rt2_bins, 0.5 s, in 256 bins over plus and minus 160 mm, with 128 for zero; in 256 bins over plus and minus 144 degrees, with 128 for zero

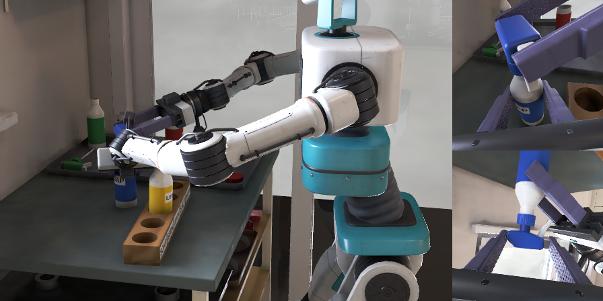R 574 -42 201, 83 51 -24, -53 85 0, 78. L 581 -54 91, 23 -82 -53, -96 -27 0, 52. Base. Camera 167 1596 701, 9 -95 -31, -100 -9 0

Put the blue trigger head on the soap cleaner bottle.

0 128 128 124 128 128 128 62 128 128 128 128 128 128 175 128 128 128
